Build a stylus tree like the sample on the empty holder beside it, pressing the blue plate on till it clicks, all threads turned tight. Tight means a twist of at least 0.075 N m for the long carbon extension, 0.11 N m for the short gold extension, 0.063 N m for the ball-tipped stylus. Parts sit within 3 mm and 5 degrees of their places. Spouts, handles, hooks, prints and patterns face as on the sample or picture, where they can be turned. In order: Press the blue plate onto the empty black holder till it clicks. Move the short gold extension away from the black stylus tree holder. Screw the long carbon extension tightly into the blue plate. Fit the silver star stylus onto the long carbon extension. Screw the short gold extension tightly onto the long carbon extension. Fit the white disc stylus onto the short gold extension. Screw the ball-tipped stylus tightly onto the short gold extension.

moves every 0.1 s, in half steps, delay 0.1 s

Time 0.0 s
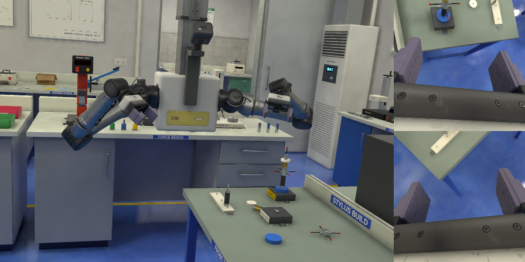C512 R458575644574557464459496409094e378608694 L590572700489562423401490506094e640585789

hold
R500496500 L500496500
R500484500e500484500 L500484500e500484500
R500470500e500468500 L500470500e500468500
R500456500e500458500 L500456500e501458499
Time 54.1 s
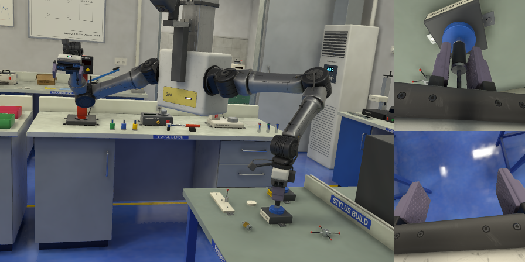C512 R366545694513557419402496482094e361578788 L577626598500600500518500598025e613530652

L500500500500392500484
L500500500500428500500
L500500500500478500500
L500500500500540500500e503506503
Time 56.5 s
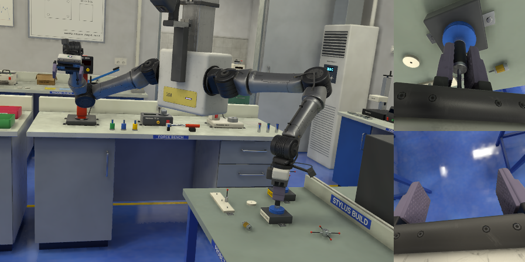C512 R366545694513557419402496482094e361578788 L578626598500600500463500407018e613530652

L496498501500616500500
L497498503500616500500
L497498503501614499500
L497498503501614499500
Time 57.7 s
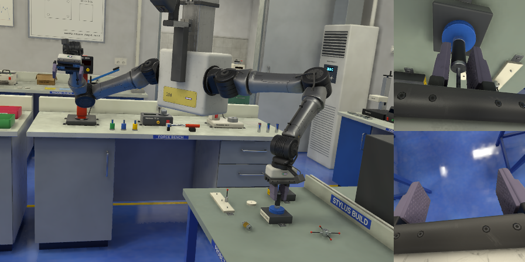C512 R366545694513557419402496482094e361578789 L577626598500600500406500466025e613530652

L501500501500392500500
L500500500500432500500
L500500500500474500500
hold
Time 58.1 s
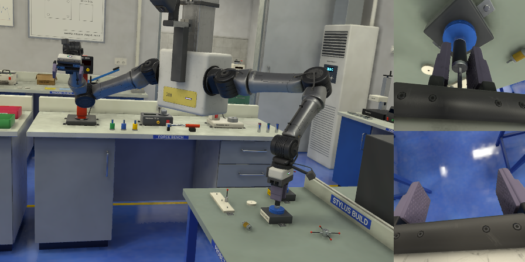C512 R366545694513557419402496482094e361578788 L577626598500600500442500419025e613530652

hold
L500500500500454500500
L500500500500408500500e501504501
L500500500500388500500
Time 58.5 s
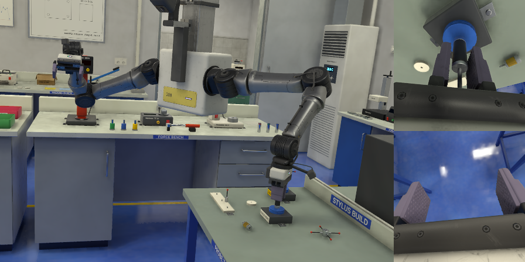C512 R366545694513557419402496482094e361578788 L577626598500600500463500407025e613529652

L500498500500386500500
L500500500501384499500
L500500500501384499500
L499500499500386500500e501504501
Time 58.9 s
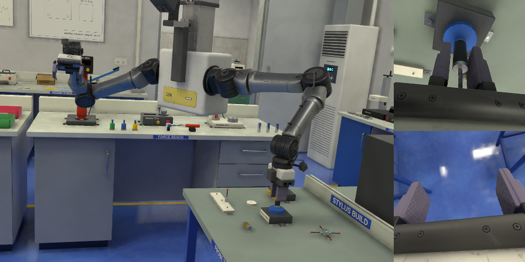C512 R366545694513557419402496482094e361578789 L577626598500600500544500410025e613530652

L500500500500386500500
L500500500500384500500
L500500500500384500500
L500500500500386500500
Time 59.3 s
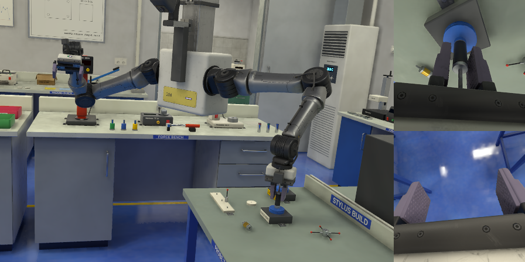C512 R366545694513557419402496482094e361578789 L577626598500600500596500472025e613530652

L500500500500386500500e501506501
L500500500500384500500
L500500500500384500500
L501500501500386500500
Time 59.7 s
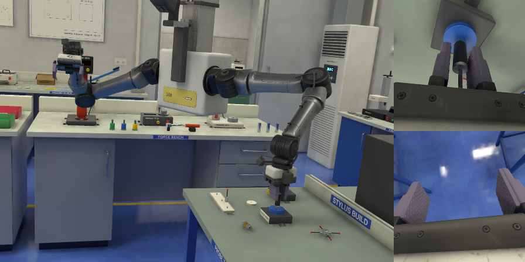C512 R366545694513557419402496482094e361578788 L577626598500600500585500553025e613530652

L500500500500386500500
L500500500500384500500e501504501
L500500500501384499500
L500500500500386500500
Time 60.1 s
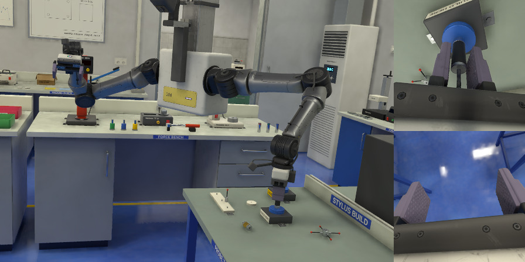C512 R366545694513557419402496482094e361578788 L577626598500600500518500598025e613530652

L500500500500394500484
L500500500500430500500
L500500500500478500500
L500500500500538500500
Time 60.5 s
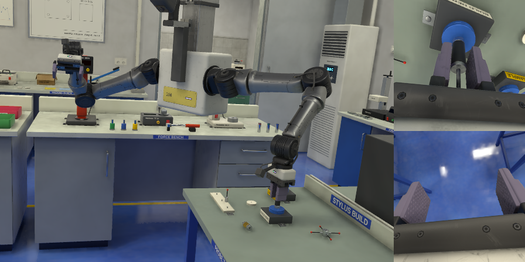C512 R366545694513557419402496482094e361578789 L577626598500600500458500591019e613530652

L499500501500588500500
L499500501500612500500e501504501
L499500501500616500500
L499498501500614500500
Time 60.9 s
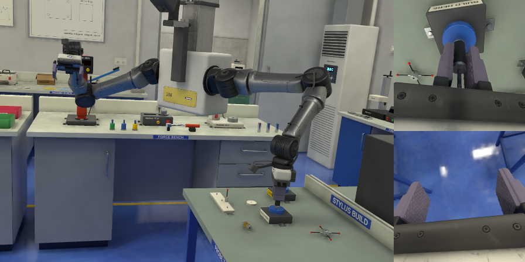C512 R366545694513557419402496482094e361577789 L578626598500600500518500598018e613530652

L499498501500614500500
L499498501500616500500
L499498501500616500500e501506501
L497498500500614500500
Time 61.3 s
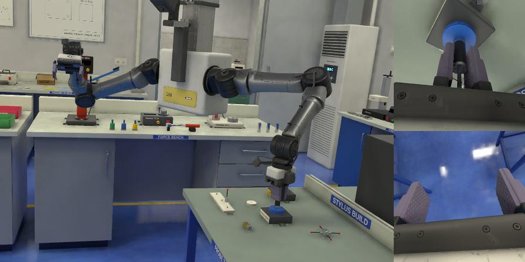C512 R366545694513557419402496482094e361577789 L578626598500600500585500552018e613529652

L497498500500614500500
L497498500501616501500
L497498500501616501500
L497498500500614500500
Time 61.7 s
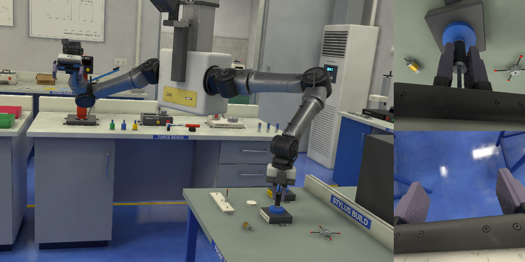C512 R366545694513557419402496482094e361577789 L578626598500600500596500472018e613530652

L497498500501614501500e501506501
L497498500501616501500
L497498500500616500500
L497498500501616501500
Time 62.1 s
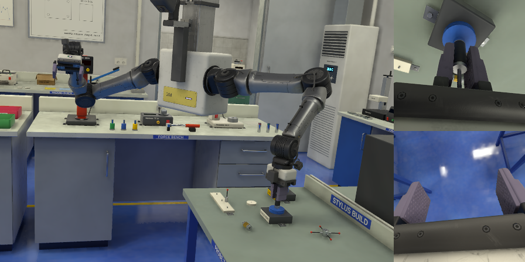C512 R366545694513557419402496482094e361578789 L578626598500600500544500410018e613530652

L497498500501614501500
L496498501500614500500
L496498501500616500500e501506501
L496498501501616501500
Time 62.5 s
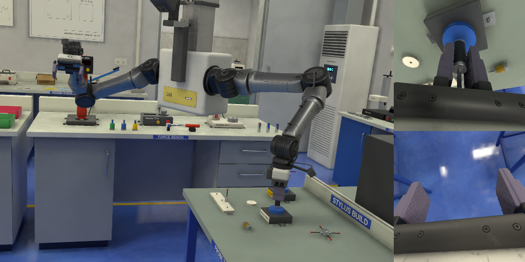C512 R366545694513557419402496482094e361577789 L578626598500600500463500407018e613529652

L497498503501614501500
L497498503500614500500
L497498503500616500500
L497498503501616499500
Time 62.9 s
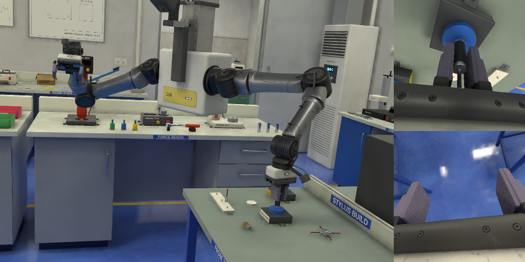C512 R366545694513557419402496482094e361577789 L578626598500600500410500456018e613530652

L497498503501608499500e501504501
L499498501500568500500
L499498501500526500500
hold
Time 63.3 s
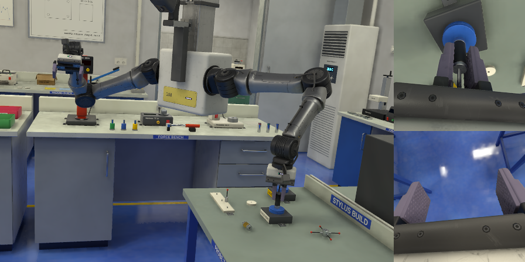C512 R366545694513557419402496482094e361577789 L578626598500600500404500526018e613530652

hold
L499498501500500500510
L499498501500494500507
L499498501500456500500
L499498501501412499500
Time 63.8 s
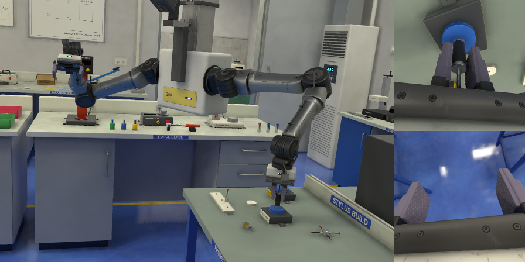C512 R366545694513557419402496482094e361577789 L577626598500600500403500523026e613530652

L500500500500388500500
L500500500500384500500
L500500500500386500500e501504501
L500500500500386500500
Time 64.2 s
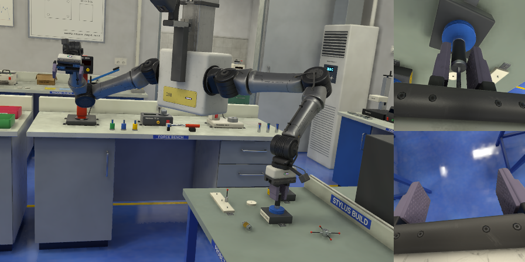C512 R366545694513557419402496482094e361577789 L577626598500600500415500447025e613529652

L500500500500384500500
L500500500500384500500
L500500500500386500500
L500500500500386500500e500504500
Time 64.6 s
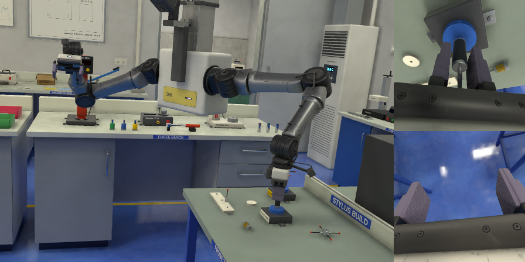C512 R366545694513557419402496482094e361577789 L577626598500600500483500402025e613530652

L500500500500386500500
L500500500500384500500
L500500500500384500500
L500500500500386500500
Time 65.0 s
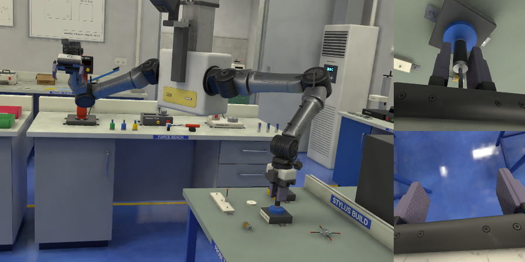C512 R366545694513557419402496482094e361578788 L577626598500600500562500421025e613530652

L500500500500386500500e501504501
L500500500500386500500
L500500500500384500500
L500500500500384500500
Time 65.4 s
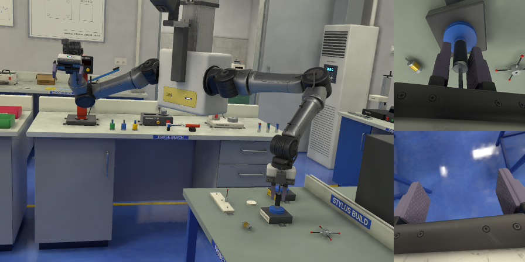C512 R366545694513557419402496482094e361578788 L577626598500600500600500492025e613530652

L500498500500384500500
L500500500500386500500e501504501
L500500500500386500500
L500500500500386500500
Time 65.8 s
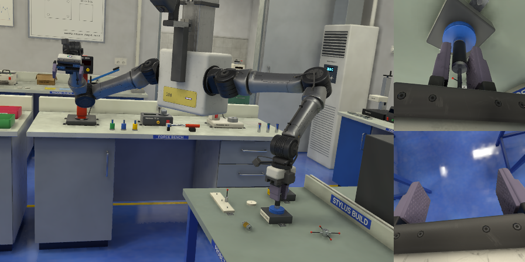C512 R366545694513557419402496482094e361578788 L577626598500600500572500569025e613530652

L500500500500386500500
L500500500500384500500
L500500500500384500500e501504501
L500500500500392500483
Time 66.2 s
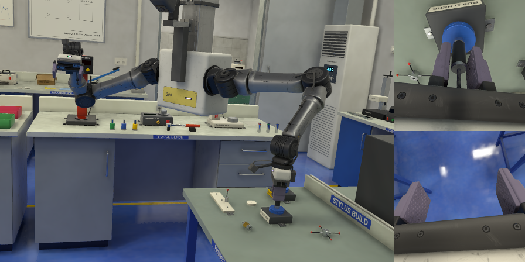C512 R366545694513557419402496482094e361578789 L577626598500600500497500600025e613529652

L500500500500430500500
L500500500500478500500
L500500500500536500500
L499500501500580500500
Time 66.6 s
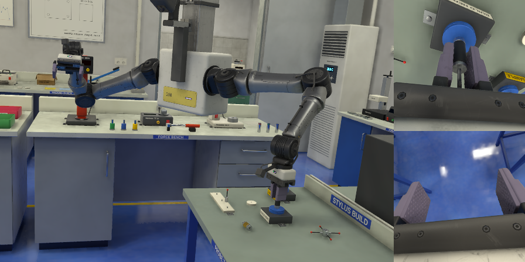C512 R366545694513557419402496482094e361578789 L577626598500600500461500592018e613530652

L499500501500602500500
L499500501500606500500
L499500501500606500500e501506501
L499500501500606500500
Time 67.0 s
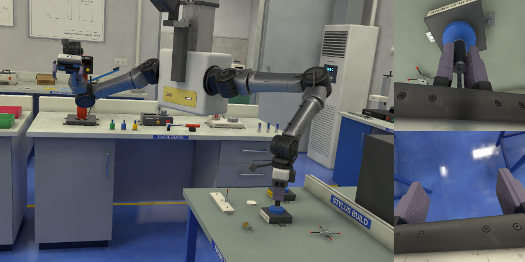C512 R366545694513557419402496482094e361577789 L577626598500600500522500597018e613529651

L500500500500606500500
L500500500500606500500
L500500500500606500500
L497500500501606501500
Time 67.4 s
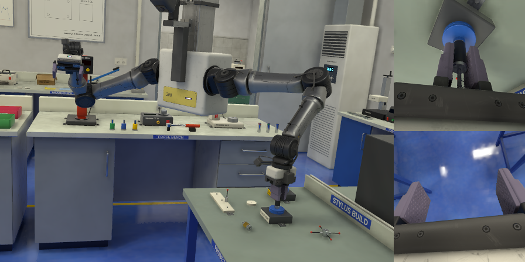C512 R366545694513557419402496482094e361577789 L578626598500600500589500546018e613530652

L497500500501606501500e501504501
L497498500500606500500
L497498500500606500500
L497498500501606501500
